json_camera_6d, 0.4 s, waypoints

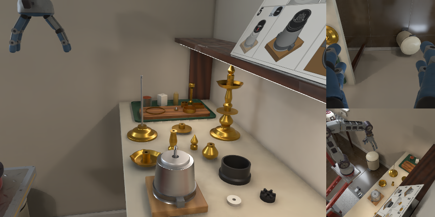R -368 -185 787, -2 94 33, -98 5 -18, 126, tips 18 -74 147, 18 74 147, -18 74 147, -18 -74 147. Base. Camera 426, 2 -94 -33
{"arm": {"position": [-0.368, -0.185, 0.787], "rotation": [0.186, 0.327, -0.926, -0.982, 0.047, -0.181], "gripper": 0.126, "thumb": [0.018, -0.074, 0.147], "index": [0.018, 0.074, 0.147], "middle": [-0.018, 0.074, 0.147], "ring": [-0.018, -0.074, 0.147]}, "base": [0.000, 0.000, 0.000]}

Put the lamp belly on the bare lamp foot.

{"arm": {"position": [-0.303, -0.183, 0.783], "rotation": [0.006, 0.378, -0.926, -1.000, -0.015, -0.013], "gripper": 0.109, "thumb": [0.018, -0.061, 0.147], "index": [0.018, 0.061, 0.147], "middle": [-0.018, 0.061, 0.147], "ring": [-0.018, -0.061, 0.147]}, "base": [0.000, 0.000, 0.000]}
